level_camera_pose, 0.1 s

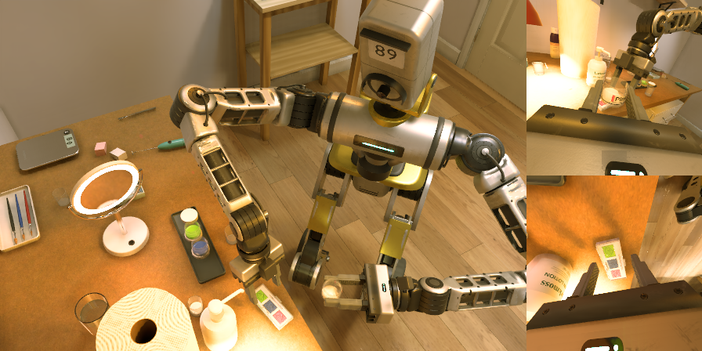R 3 913 471, 16 97 -19, 76 0 65, 58. L 137 839 429, -100 0 5, 5 0 100, 39. Base. Camera 1706, 0 75 67, 100 0 0
R501728368516597481576500565058 L534710357400500505505500600039 B500500500

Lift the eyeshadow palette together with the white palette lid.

R501733367516597482576500565058 L534710357400500505505500600001
